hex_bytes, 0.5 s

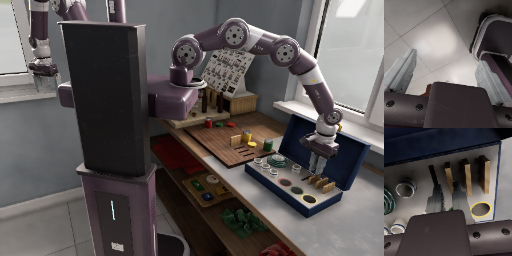R 480 548 834, 1 100 0, 51 0 -86, 17. L -662 387 1207, 0 100 0, 97 0 -22, 94. Base. Camera 645, 1 42 91, 100 -3 0

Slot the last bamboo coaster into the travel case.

75D34565C800800800D208027FA803800800800000800800800
